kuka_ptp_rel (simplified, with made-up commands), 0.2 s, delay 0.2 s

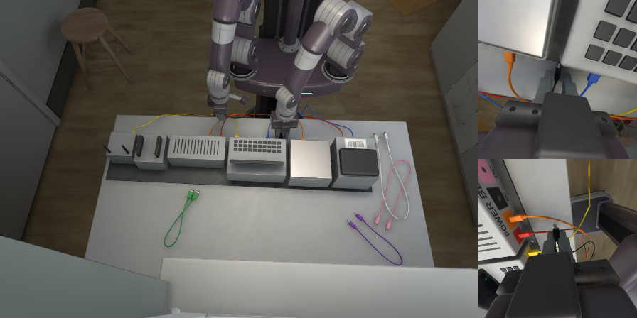R joints 18 -10 28 135 0 28 73, 261 -255 77, 1 0 -100, -100 1 -1, 10. L joints -44 13 28 115 -12 21 58, 308 -24 25, 10 1 -99, 7 -100 0, 25. Torso joints 623. Base. Camera 914 -140 1139, -41 -4 -91, -5 100 -2

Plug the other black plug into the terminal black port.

R: PTP_REL {A1 0.02, A2 -0.02, A3 0.03, A4 0.07, A5 0.01, A6 -0.06, A7 -0.04}
R: GRIP(0.0)
L: PTP_REL {A1 0.08, A2 0.55, A3 0.18, A4 -0.40, A5 -0.14, A6 -0.13, A7 0.02}
L: GRIP(10.9)
